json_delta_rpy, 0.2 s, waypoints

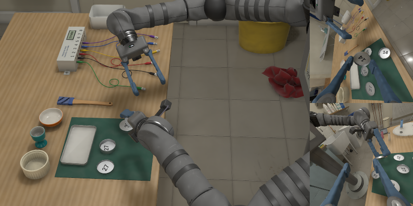R 571 -150 198, -40 81 -43, 92 32 -25, 77. L 622 -47 132, 36 -74 -58, -58 31 -75, 55. Camera 455 1013 1238, 6 -72 -69, -100 -4 -4

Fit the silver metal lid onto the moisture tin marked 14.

{"right": {"position": {"x": 23.9, "y": 10.8, "z": -12.1}, "rotation": {"roll": 3.3, "pitch": 6.2, "yaw": -7.8}}, "left": {"position": {"x": -3.7, "y": 4.9, "z": 16.7}, "rotation": {"roll": -11.5, "pitch": -4.8, "yaw": -2.5}, "grip": 0.37}}
